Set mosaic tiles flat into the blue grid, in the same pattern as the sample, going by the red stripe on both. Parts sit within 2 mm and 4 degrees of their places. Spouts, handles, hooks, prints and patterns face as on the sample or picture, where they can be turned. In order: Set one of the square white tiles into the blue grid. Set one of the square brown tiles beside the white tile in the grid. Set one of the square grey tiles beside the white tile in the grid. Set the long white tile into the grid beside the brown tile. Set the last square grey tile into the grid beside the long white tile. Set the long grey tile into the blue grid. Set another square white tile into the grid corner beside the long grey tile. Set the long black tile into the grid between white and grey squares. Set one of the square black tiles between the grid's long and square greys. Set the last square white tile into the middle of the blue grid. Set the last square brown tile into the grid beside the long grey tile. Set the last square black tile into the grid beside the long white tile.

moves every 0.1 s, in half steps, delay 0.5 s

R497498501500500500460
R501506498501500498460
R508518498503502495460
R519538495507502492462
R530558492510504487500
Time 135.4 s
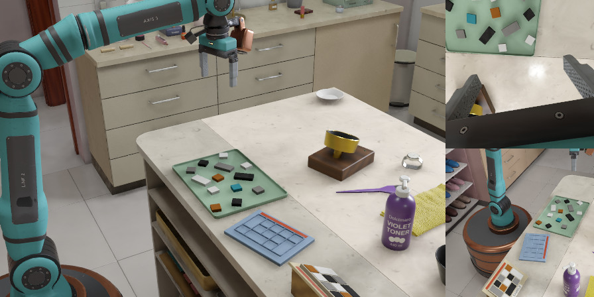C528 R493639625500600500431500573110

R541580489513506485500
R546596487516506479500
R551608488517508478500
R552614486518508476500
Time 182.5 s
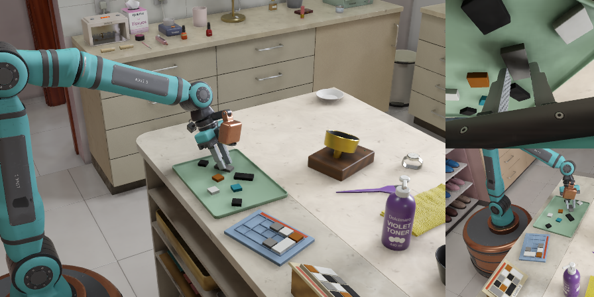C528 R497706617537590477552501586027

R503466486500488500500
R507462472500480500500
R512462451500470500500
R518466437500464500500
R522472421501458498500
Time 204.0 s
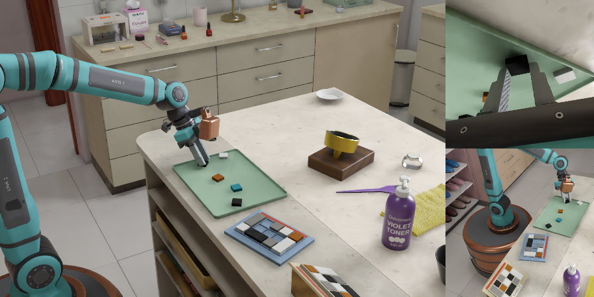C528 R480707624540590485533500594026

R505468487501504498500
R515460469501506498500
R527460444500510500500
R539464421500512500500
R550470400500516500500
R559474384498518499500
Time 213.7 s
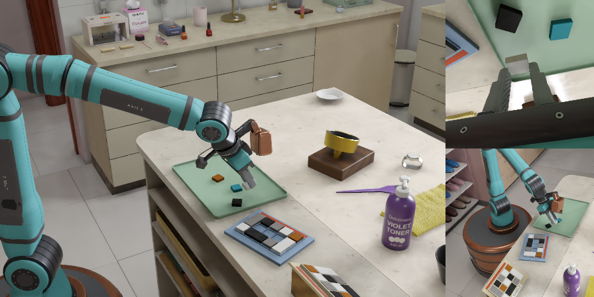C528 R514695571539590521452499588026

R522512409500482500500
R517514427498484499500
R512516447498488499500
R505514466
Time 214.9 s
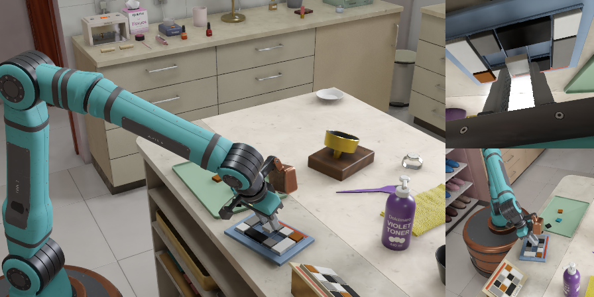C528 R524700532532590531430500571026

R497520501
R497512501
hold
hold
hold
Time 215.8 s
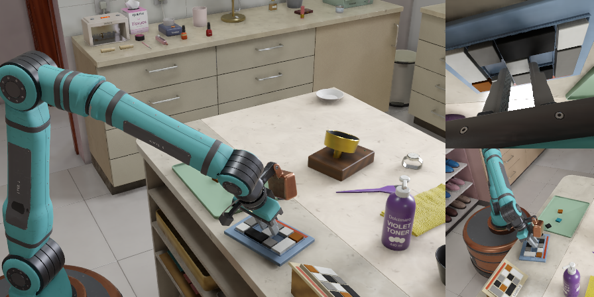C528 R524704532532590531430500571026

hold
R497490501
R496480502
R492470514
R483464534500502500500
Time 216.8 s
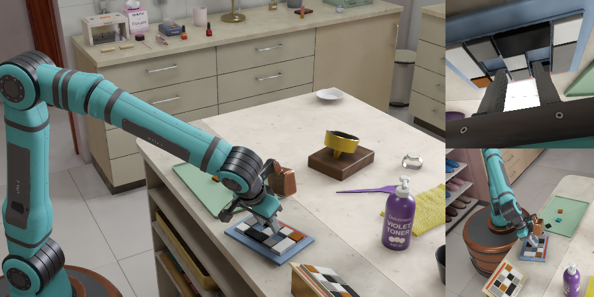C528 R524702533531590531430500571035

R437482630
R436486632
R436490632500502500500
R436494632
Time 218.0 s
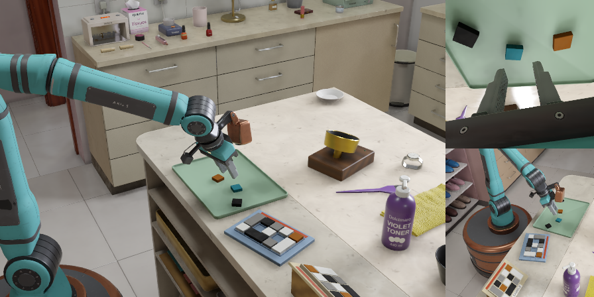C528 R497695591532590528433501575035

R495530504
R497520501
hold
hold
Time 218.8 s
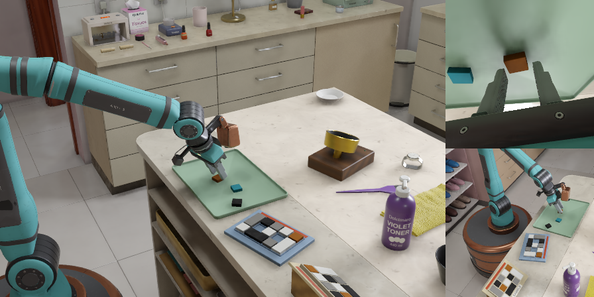C528 R492706603532590528434500575035

R498498499500500500492
hold
R497494501500500500492
R498484499
R500472496
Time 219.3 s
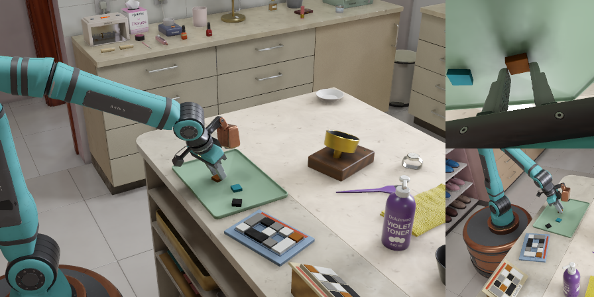C528 R492706603532590528434500575027

R506460478
R516456456
R526458430500498500500
R537464408
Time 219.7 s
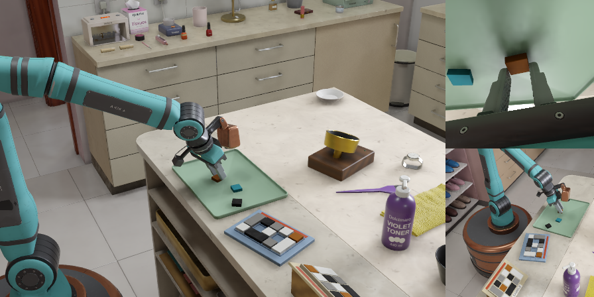C528 R492706603532590528434500575026

R546470388
R551476375498498499500
R556482366498498499500
R556488362498496499500
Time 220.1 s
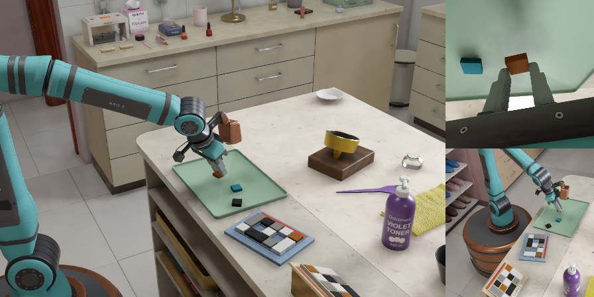C528 R493700599532590528434500575026

R556494362
R556498362
R552504369500498500500
R549508378
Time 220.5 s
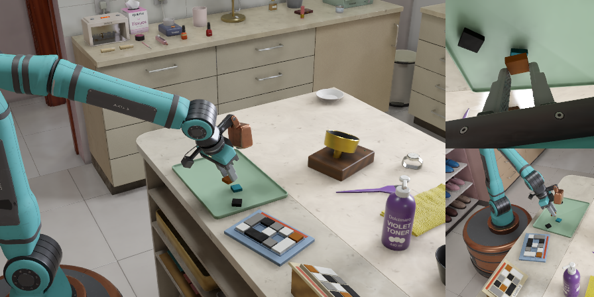C528 R502696579532590529433500574026

R542512395498498499500
R534516413498498499500
R523520435
R514522455
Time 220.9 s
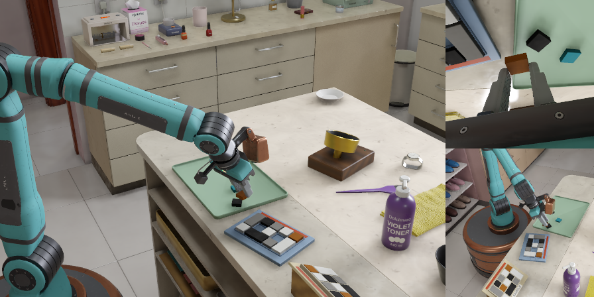C528 R510695559531590530432500573026

R508516474
hold
hold
hold
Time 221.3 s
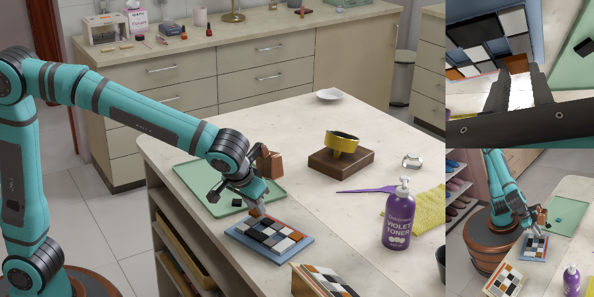C528 R517698542531590530431500572026

hold
R498508499
R498516499
R498518499
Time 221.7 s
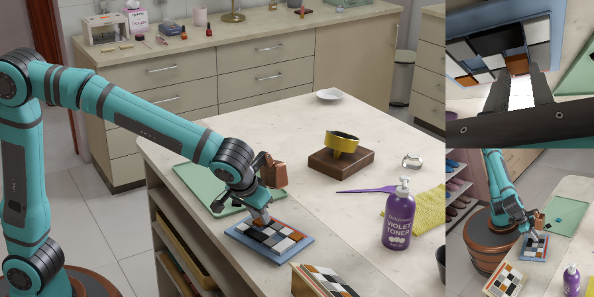C528 R519701538531590530431500572026

R497512501
R497506501
hold
hold
hold
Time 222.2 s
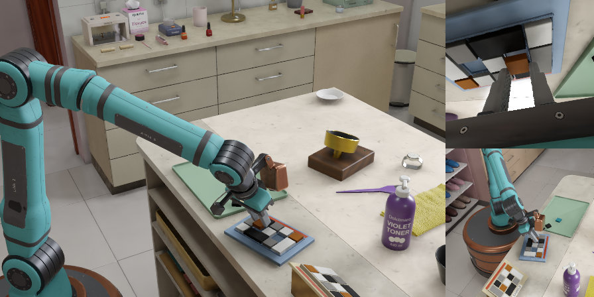C528 R519702538531590530431500572026

hold
R497498501500498500510
R497498501500498500509
hold
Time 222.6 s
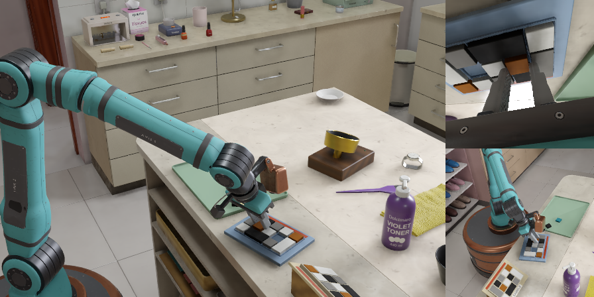C528 R519704538531590530431500572026

hold
R498492499500502500500
R498482499
R495470504500508500500
R492460514501514498500
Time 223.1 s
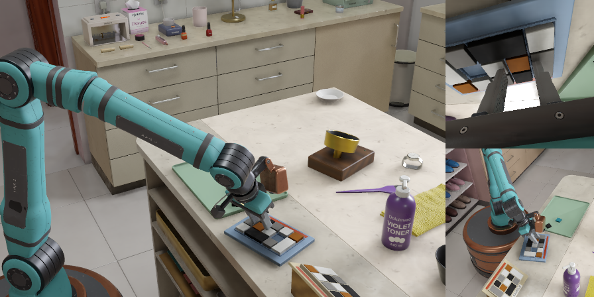C528 R519704538531590530430500571035

R487458527501522498500
R478460543501530498500
R472468558501536498500
R465478570500540500500
R462486578500544500500
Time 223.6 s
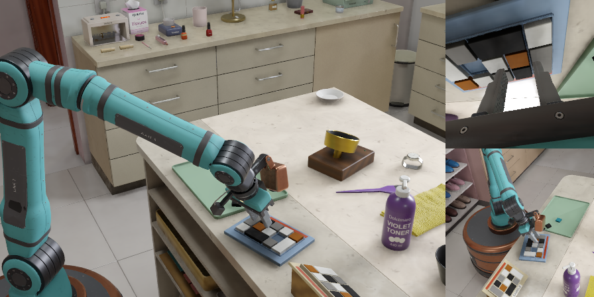C528 R519701538531590529433500574035

R460494583501544498500
R459502580501544498500
R461508577501542498500
R465512565501538498500
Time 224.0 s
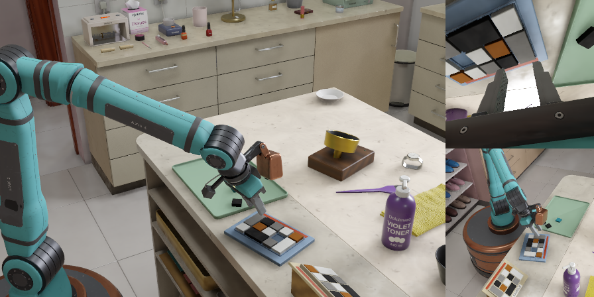C528 R516696545536590524445500583035

R473518556501532498500
R476520542501526498500
R484520528500520500500
R488518516500514500500
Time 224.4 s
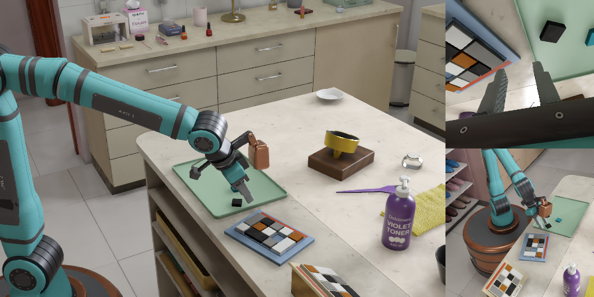C528 R509696559541590513470500595035

hold
hold
hold
hold
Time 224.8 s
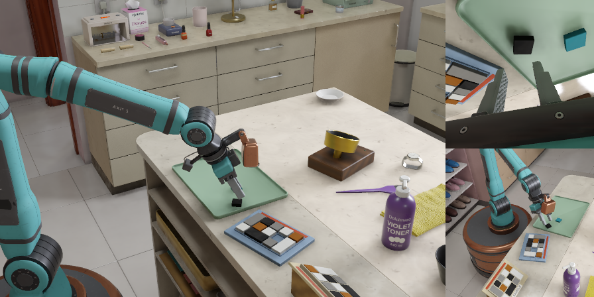C528 R506699567544590507485500599035

R500500500500506500500
R502502501500514500500
R502504501500524500500
R499508502500530500500
R498508499500530500500
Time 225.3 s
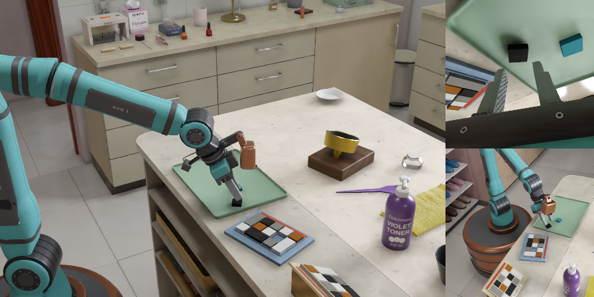C528 R505701568544590505489500599035

R498508499500526500500
R498512499
R497516501
R496516500
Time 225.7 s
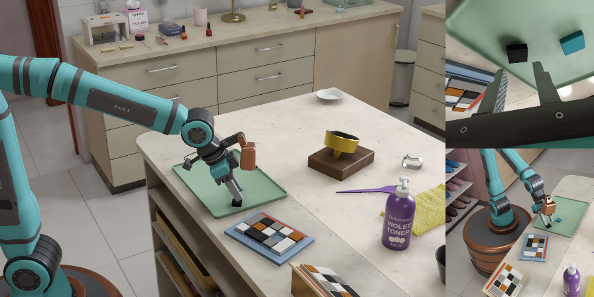C528 R506702568544590501498500600035

R497512501
hold
hold
R498498499
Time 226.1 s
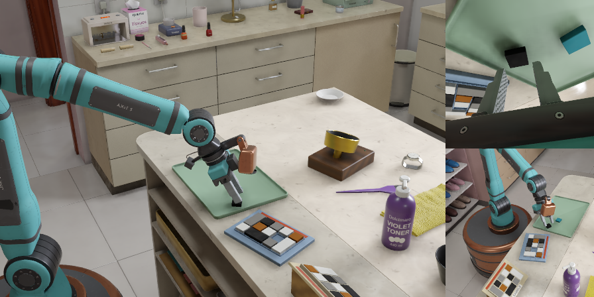C528 R506704568543590495511500599035

hold
hold
R497498501500500500492
hold
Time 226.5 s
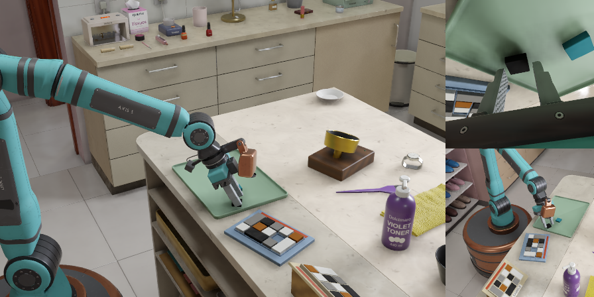C528 R506706568543590495511500599035

R497496501500500500492
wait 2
R498498499498500499492
R498492499
R498480499500502500500
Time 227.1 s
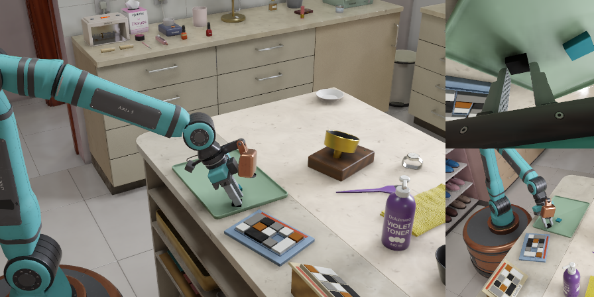C528 R506706568543590495511500599027

R501466491501508498500
R508456477501516498500
R520454456500524500500
R534458437500530500500
R545464417500536500500
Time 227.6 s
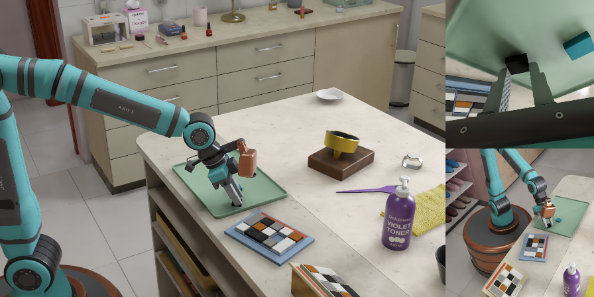C528 R506706568543590495511500599026

R552472401498542499500
R557480392498546499500
R560486387498546499500
R559494389498546499500
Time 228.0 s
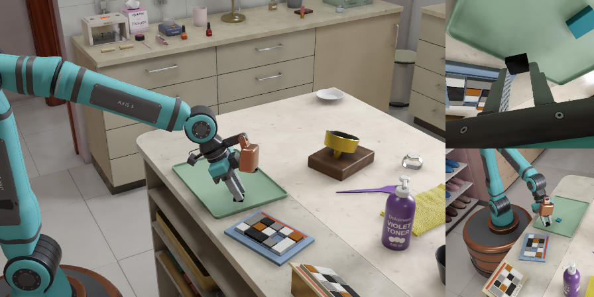C528 R508699564543590491520500598026

R554502393498544499500
R550510404498540499500
R542516418498534499500
R532518436498528499500
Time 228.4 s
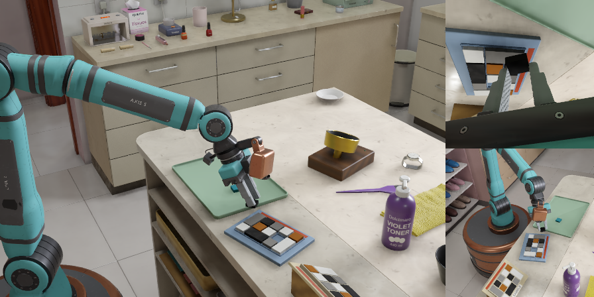C528 R517695548540590482542500591026

R520522456500522500500
R510518474500514500500
hold
R500504496
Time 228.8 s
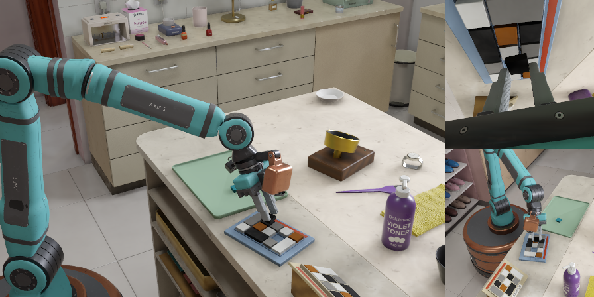C528 R526696532535590473562500578026

hold
hold
hold
R497508501
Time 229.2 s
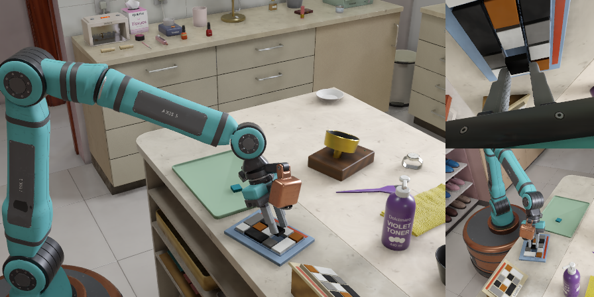C528 R530700525531590469571500570026

R497516501
R498518499
R500514500
hold
hold
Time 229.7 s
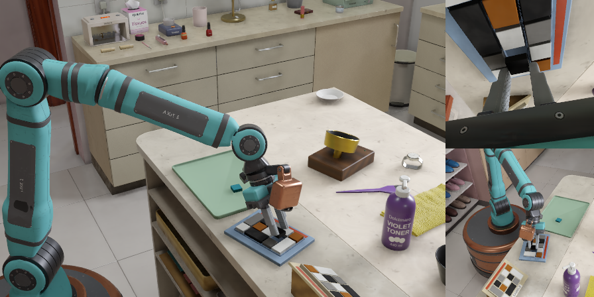C528 R530701524531590469571500570026

hold
hold
R496496500500500500522
hold
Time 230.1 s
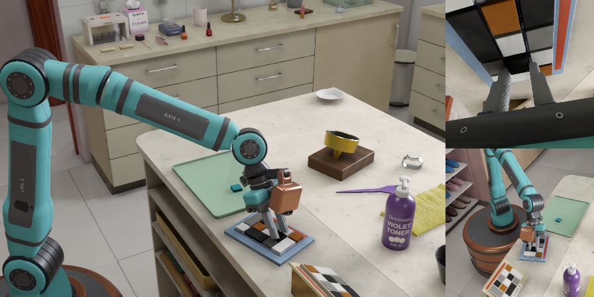C528 R530703524531590469571500570026

hold
hold
R497490501
R497480501
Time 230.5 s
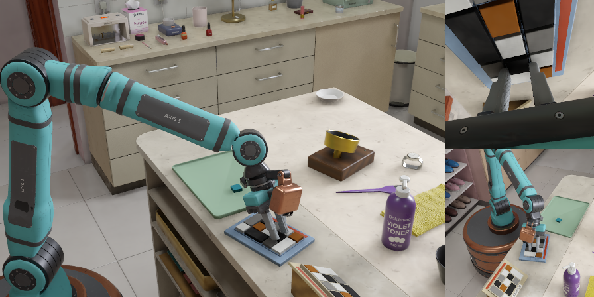C528 R530704524531590469571500570027

R494462506
R486442517
R476426534
R459418555
R448416571502500501500
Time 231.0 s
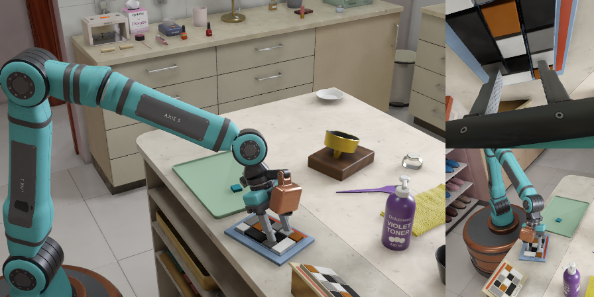C528 R530703524531590469571500570048

R441420584
R439428583
R445440577
R452452564
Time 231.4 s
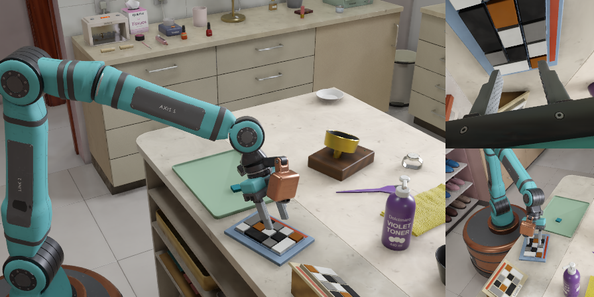C528 R528695528531590469571500570048

R461462552
R472474537
hold
hold
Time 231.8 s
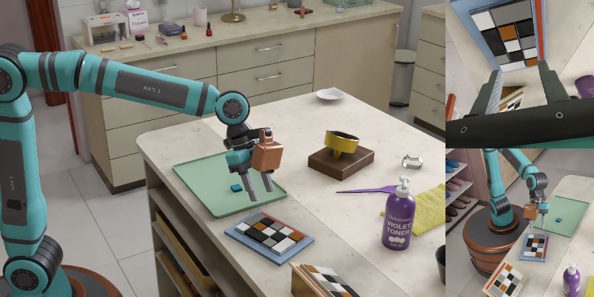C528 R519682540530590469571500570048

hold
hold
R498488499
R500480496
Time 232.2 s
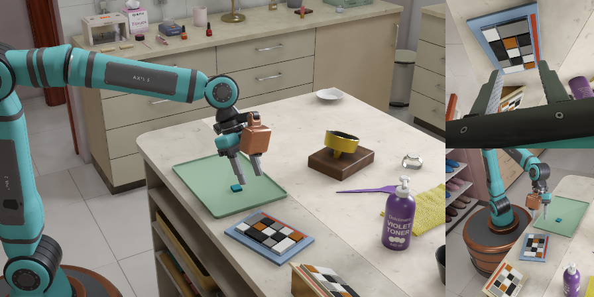C528 R513677548530590469571500570048

R509480480
R521488464
R531506446
R539524435
R541544429500500500500
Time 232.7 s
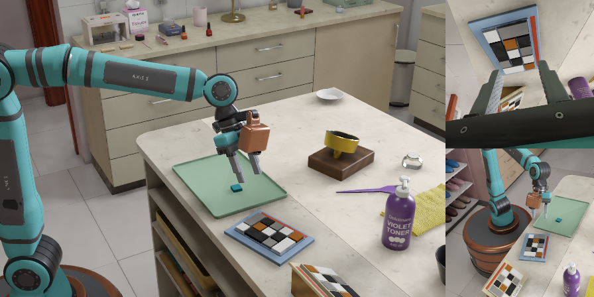C528 R513676549530590469571500570048

R540562431
R534574441
R524580454
R515578469500500500500
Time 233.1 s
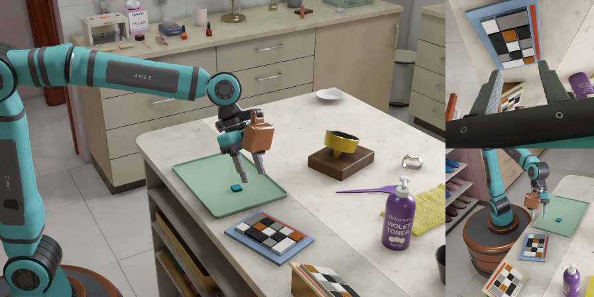C528 R516675544530590470571500570048

R508570482
R504556489
R500540496
R498524499
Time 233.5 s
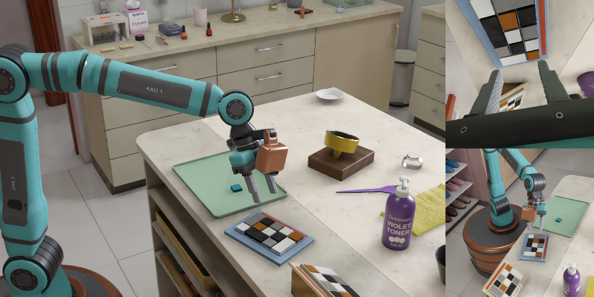C528 R523684533530591470571500570048

hold
hold
hold
hold
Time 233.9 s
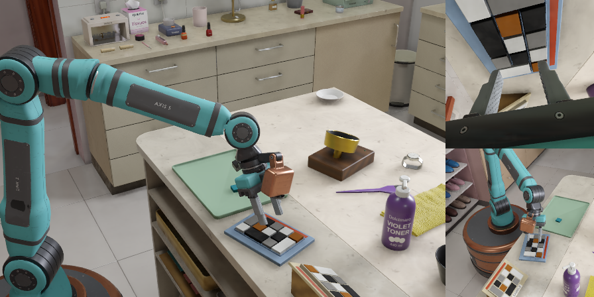C528 R525696529529591470571500570048

R497484501
R494470503
R487450511
R477436519
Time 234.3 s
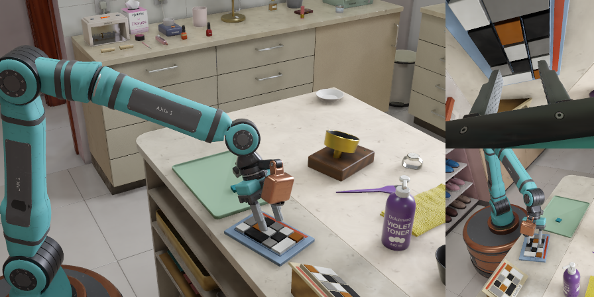C528 R525699529530591470571500570048

R466422531
R456418541
R452424548
R452434548
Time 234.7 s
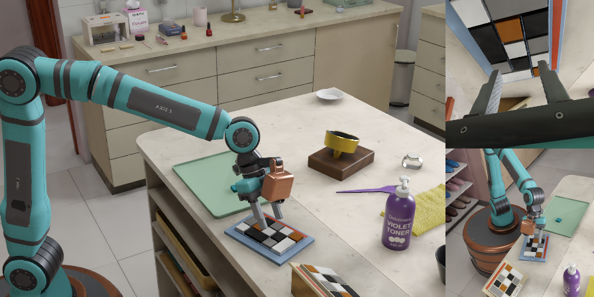C528 R525697529530591470571500570048

R458448541
R467462529
R478478518
R488488509
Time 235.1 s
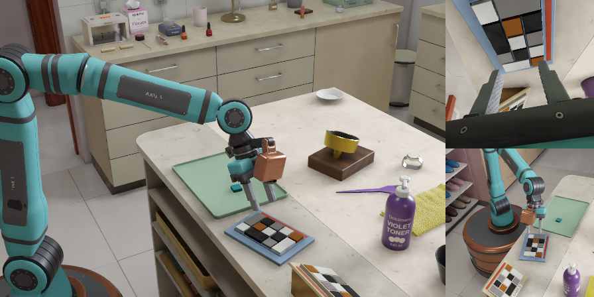C528 R519684536530591470571500570048

hold
hold
R497496501
hold
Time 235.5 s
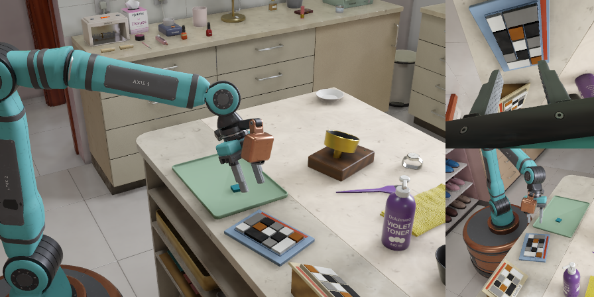C528 R514678541530591470571500570048

hold
hold
hold
hold
